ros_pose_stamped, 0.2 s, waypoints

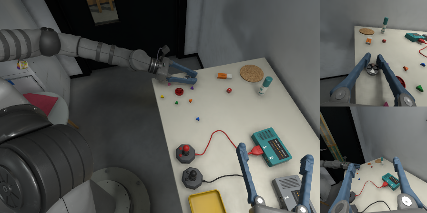R 321 -556 254, 94 34 -7, 34 -94 -1, 124. L 623 -220 19, 40 -85 -33, -90 -43 0, 20. Camera 57 -454 727, 44 33 -84, 53 -84 -5
right_pose: {position: {x: 0.3207, y: -0.5563, z: 0.2543}, orientation: {x: -0.721, y: -0.123, z: -0.672, w: 0.119}}
right_gripper: {position: 0.1240}
left_pose: {position: {x: 0.6229, y: -0.2202, z: 0.0188}, orientation: {x: 0.691, y: -0.435, z: 0.487, w: 0.309}}
left_gripper: {position: 0.0199}

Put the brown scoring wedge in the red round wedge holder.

left_pose: {position: {x: 0.6223, y: -0.2200, z: 0.0181}, orientation: {x: 0.692, y: -0.435, z: 0.487, w: 0.309}}
